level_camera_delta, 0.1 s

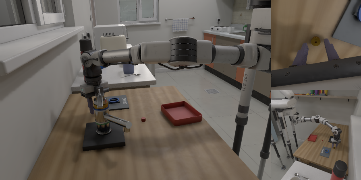R -185 384 804, 0 100 -1, 76 0 65, 42. Base. Camera 413, -2 35 94, 100 5 0

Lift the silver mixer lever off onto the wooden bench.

R508462474500512500500 B500500500
